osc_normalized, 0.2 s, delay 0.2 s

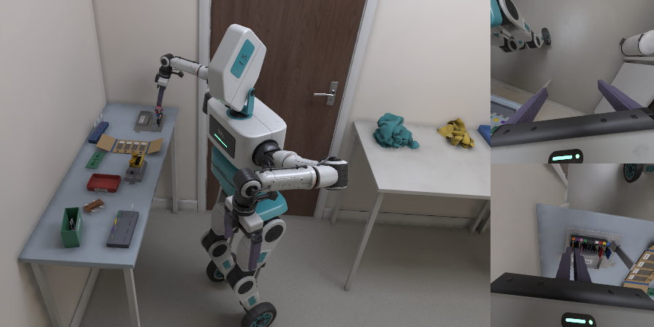R 85 -804 97, 18 -12 -98, 54 84 -1, 8. L 351 488 313, 0 0 -100, 0 100 0, 128. Base. Camera 837 1172 1262, -46 -66 -60, -85 52 7

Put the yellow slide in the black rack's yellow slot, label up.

[0.141, 0.212, 0.088, -0.003, 0.000, 0.128, 0.70, 0.000, 0.000, 0.000, 0.000, 0.000, 0.000, -1.00, 0.000, 0.000, 0.000]
